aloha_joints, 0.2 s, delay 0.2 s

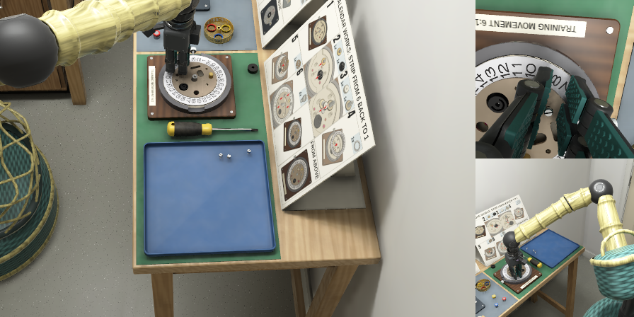R joints 140 37 34 113 -57 -61 -111, 676 -221 58, -2 1 -100, 37 93 0, 17. Torso joints 556. Camera 477 -1299 1396, 18 50 -85, 97 -23 7
[2.439, 0.643, 0.592, 1.964, -0.994, -1.066, -1.939, 0.15, 0.556]

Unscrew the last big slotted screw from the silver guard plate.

[2.502, 0.518, 0.465, 1.945, -0.852, -0.944, -1.233, 0.15, 0.556]
